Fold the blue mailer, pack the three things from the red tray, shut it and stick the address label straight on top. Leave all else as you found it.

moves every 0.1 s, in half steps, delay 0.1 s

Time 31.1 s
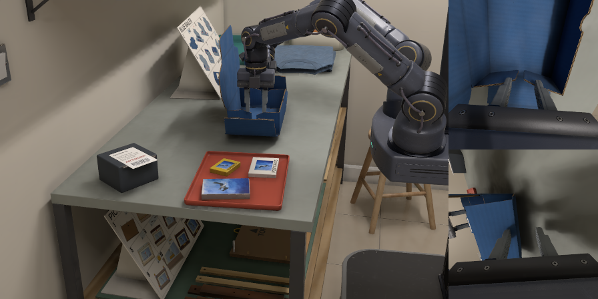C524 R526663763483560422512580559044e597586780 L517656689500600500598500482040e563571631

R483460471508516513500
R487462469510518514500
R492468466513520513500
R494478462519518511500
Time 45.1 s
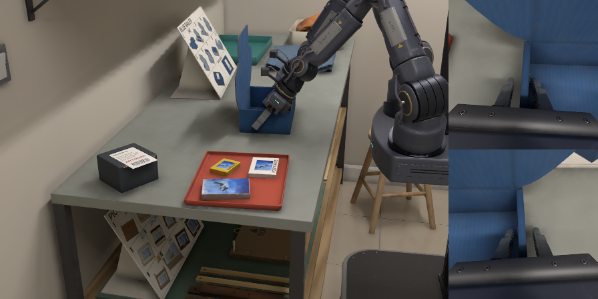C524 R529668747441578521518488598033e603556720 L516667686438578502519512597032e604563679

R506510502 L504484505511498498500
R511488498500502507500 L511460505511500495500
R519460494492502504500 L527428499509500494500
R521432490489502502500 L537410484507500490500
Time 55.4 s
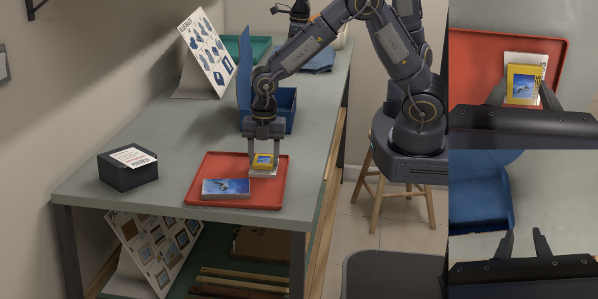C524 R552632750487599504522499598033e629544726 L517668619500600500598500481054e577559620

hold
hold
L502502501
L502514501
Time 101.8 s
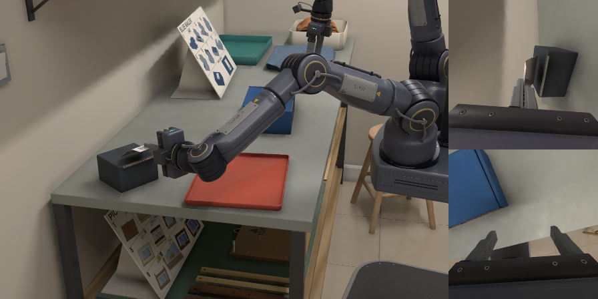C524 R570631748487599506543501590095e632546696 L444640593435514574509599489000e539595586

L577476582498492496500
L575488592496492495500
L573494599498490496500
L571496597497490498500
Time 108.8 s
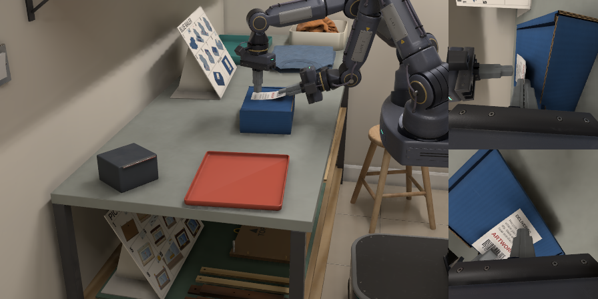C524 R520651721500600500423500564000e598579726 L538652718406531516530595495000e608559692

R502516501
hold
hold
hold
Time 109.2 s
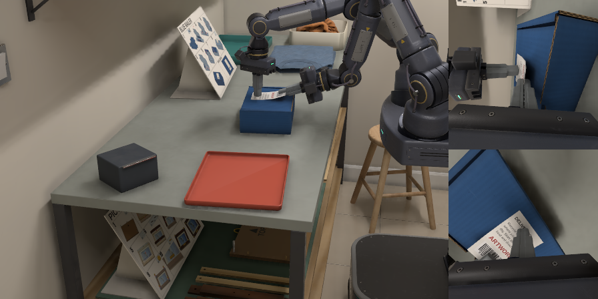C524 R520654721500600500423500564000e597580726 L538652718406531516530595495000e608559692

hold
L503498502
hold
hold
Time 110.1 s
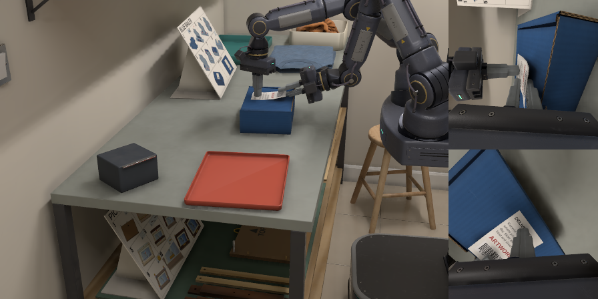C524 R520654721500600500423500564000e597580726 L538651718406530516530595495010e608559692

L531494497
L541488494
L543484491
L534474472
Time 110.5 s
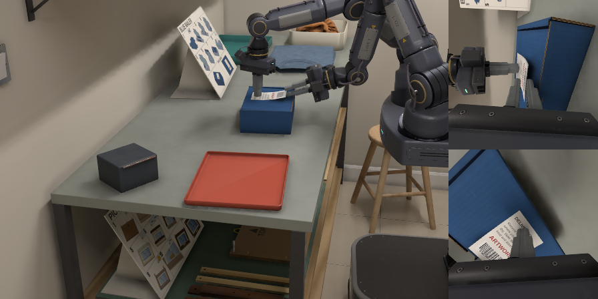C524 R520654721500600500423500564000e597580726 L544650717406531516530595495010e611557691

L523454441
L509440416
L498440407
R506500502 L489446400
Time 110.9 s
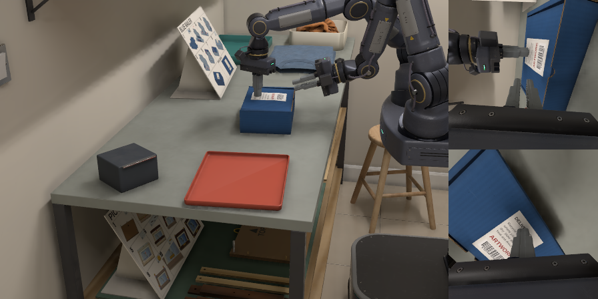C524 R520654721500600500423500564000e597580726 L548640704406531516530595495010e617549677

R514490500 L483454401
R528486498 L478458398
R545488494 L478458398
R546502493 L484468421
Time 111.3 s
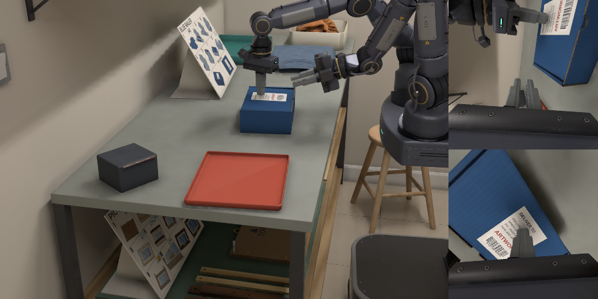C524 R524653720500600500423500564000e600577725 L543630682406531516531595495010e625545647

R532512495 L493484461
R516516501
hold
R506498502
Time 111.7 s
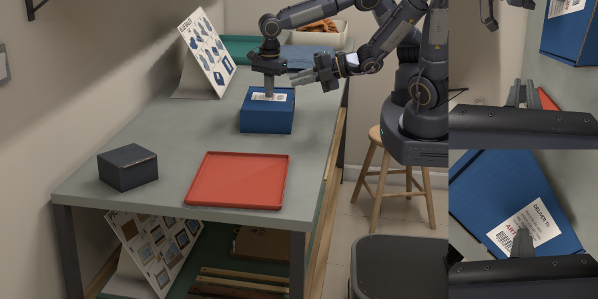C524 R530654719499600500423500564000e605572724 L542628675406531516531595495010e631546635

R514488500
R529486496
R548490494e537472489
R549502495
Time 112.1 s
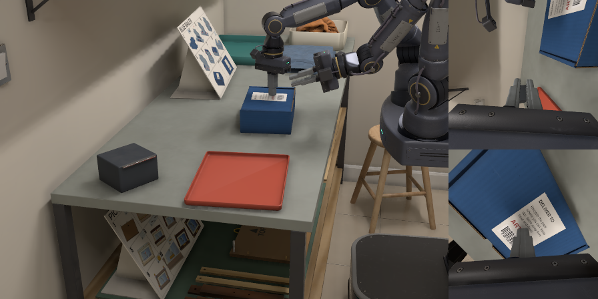C524 R534653719500600500423500564000e607570723 L541628675406531516530595495010e631546635

R534512497
R516516499
hold
R503496499
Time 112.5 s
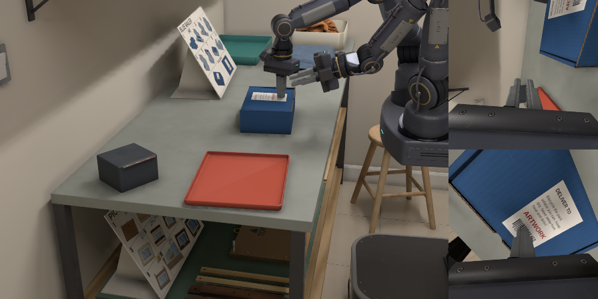C524 R540655718500600500423500564000e612566722 L542628675406531516530595495010e631546635

R503482499
R503476499
hold
hold
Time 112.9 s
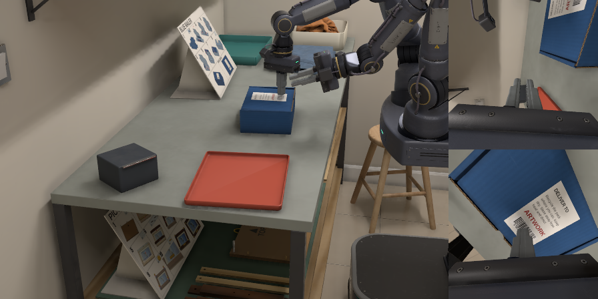C524 R540652718500600500423500564000e613566722 L542628675406531516530595495010e631546635

hold
hold
R503498502
R502498504 L502496504
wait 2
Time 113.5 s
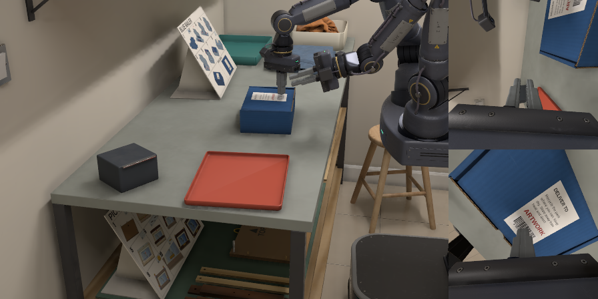C524 R540652718500600500423500564000e613565722 L541627675406531516530595495010e631546635

hold
R511454534499506502540 L502496497500500500535
R521414568499516504540 L501494491
R534420591498536506540e552450538 L502490489
R540446600497554508540e555458530 L501490488
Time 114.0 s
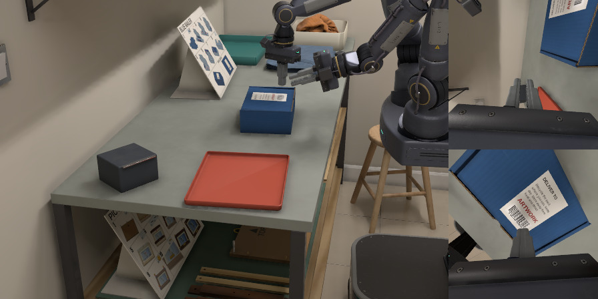C524 R541643725498600500426499568000e617560727 L541627674406531516530595495010e632546633

R542464601498564511535e554464527 L500492490
R542470601498566511500e552468526 L500492490
R544470603498566511500e549472524 L501492488
R541472596498562511500e544476521 L501492488
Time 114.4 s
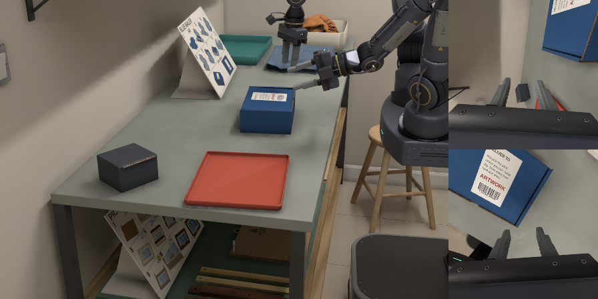C524 R550634746491600500462497592046e629552733 L541625672406531516531595495045e634547630

R526482561500540507500e526486511 L502494494
R511494522e509496501
Re499502497
hold
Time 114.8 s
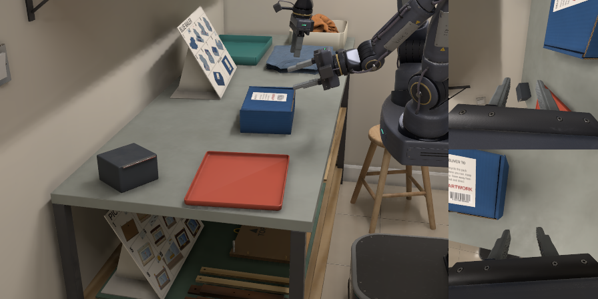C524 R555630759486599502491497600046e635549736 L541624670406531516531595495045e636547628

hold
hold
hold
hold
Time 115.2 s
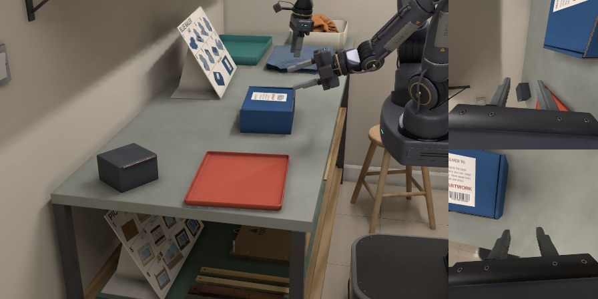C524 R555630759486599503491496600046e635549736 L541624670406531516531595495045e636548628

hold
hold
hold
hold
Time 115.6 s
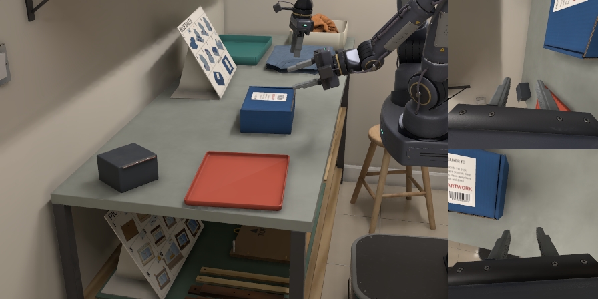C524 R555630759487599503491496599046e635549736 L541624670406531516531595495045e636548628

done
